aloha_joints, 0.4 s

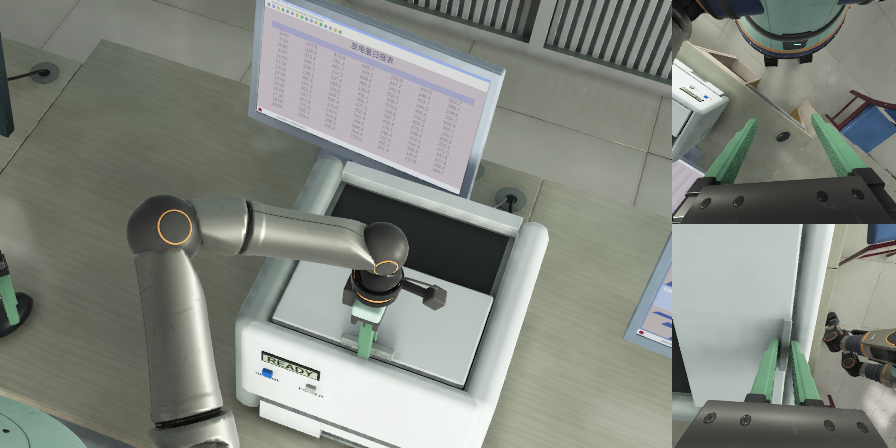R joints 122 6 99 109 62 69 29, 237 -546 262, 0 -1 -100, -71 71 0, 17. L joints 149 0 -95 70 148 -105 76, 281 -45 543, 0 0 -100, 0 100 0, 80. Torso joints 362. Camera -468 -77 1622, 53 -30 -79, -42 -91 6
[2.602, 0.008, -1.650, 1.224, 2.582, -1.832, 1.318, 1.00, 2.130, 0.102, 1.735, 1.894, 1.080, 1.207, 0.499, 0.22, 0.362]

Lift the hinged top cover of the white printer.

[2.601, 0.004, -1.651, 1.218, 2.581, -1.834, 1.317, 1.00, 2.128, 0.104, 1.738, 1.891, 1.082, 1.204, 0.500, 0.00, 0.362]
